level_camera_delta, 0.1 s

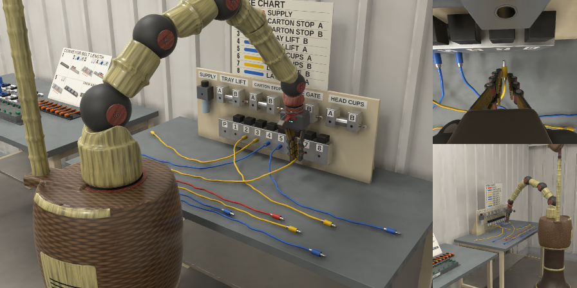R 276 715 1610, 11 98 14, 79 -1 -62, 14. Base. Camera 805, -1 38 92, 100 2 0

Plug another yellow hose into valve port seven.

R505500506501500499486
